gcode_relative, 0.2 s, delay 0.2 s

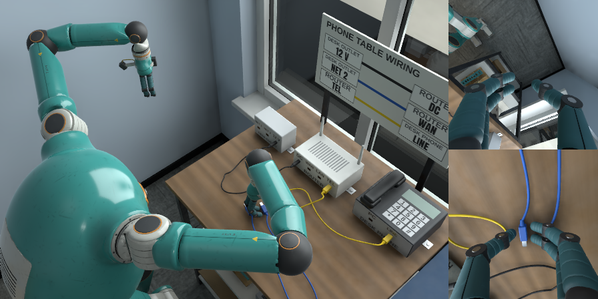R 457 -221 21, 7 -1 -100, -94 33 -7, 23, tips 0 -20 146, 12 20 147, -12 20 146. L 438 364 134, 0 -1 -100, 56 83 -1, 28, tips 0 23 146, 12 -22 147, -12 -22 146. Base. Camera -48 -783 1175, 37 54 -76, 78 -62 -7

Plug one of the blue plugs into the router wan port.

T1 G91 G1 X-0.2 Y0.2 Z4.0 A0.0 B0.5 C0.1 S26.6
